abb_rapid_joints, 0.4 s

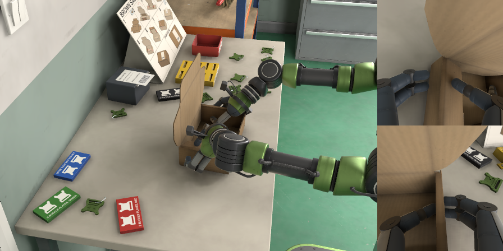R joints 1 -16 101 50 -52 50, 522 -168 21, 75 -6 -66, -2 -100 7, 5, tips 0 -12 129, 12 11 130, -12 10 130. L joints -6 -9 99 67 -58 66, 527 50 51, 59 -31 -74, -2 -93 37, 37, tips 0 28 130, 12 -26 130, -12 -26 131. Torso joints 686. Base. Camera 278 985 868, 21 -77 -60, -97 -26 -1
T_ROB_R: MoveAbsJ [1.0,-15.6,101.3,50.0,-52.3,49.9], vmax, fine, tool0;
T_ROB_R: g_MoveTo 5.3;
T_ROB_R: Set_thumb [0.0,-11.7,128.9];
T_ROB_R: Set_index [11.5,11.3,130.1];
T_ROB_R: Set_middle [-11.5,10.1,130.1];
T_ROB_L: MoveAbsJ [-6.4,-9.3,98.7,67.3,-57.9,66.1], vmax, fine, tool0;
T_ROB_L: g_MoveTo 37.2;
T_ROB_L: Set_thumb [0.0,28.1,129.8];
T_ROB_L: Set_index [11.5,-26.2,130.4];
T_ROB_L: Set_middle [-11.5,-26.0,130.8];
Set_torso [685.6];
Set_base [0.0,0.0,0.0];

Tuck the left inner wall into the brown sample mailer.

T_ROB_R: MoveAbsJ [0.8,-16.0,100.2,51.4,-50.2,47.3], vmax, fine, tool0;
T_ROB_R: g_MoveTo 0.0;
T_ROB_R: Set_thumb [0.0,-8.4,127.5];
T_ROB_R: Set_index [11.5,7.8,128.9];
T_ROB_R: Set_middle [-11.5,6.4,128.0];
T_ROB_L: MoveAbsJ [-19.7,-8.4,100.1,33.9,-50.4,80.3], vmax, fine, tool0;
T_ROB_L: g_MoveTo 36.3;
T_ROB_L: Set_thumb [0.0,27.0,129.5];
T_ROB_L: Set_index [11.5,-26.1,130.8];
T_ROB_L: Set_middle [-11.5,-25.9,130.9];
